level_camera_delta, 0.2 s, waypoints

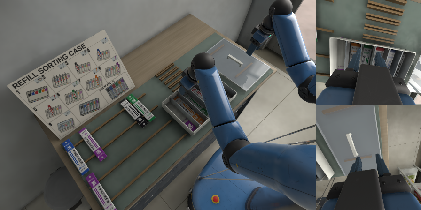R 419 722 689, -7 99 8, 76 0 65, 44. L 92 748 497, -17 97 20, 75 -1 66, 44. Base. Camera 830, -4 87 48, 100 5 0

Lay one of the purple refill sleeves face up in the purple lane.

R500500500500500500500 L452501462500500501500 B500500500
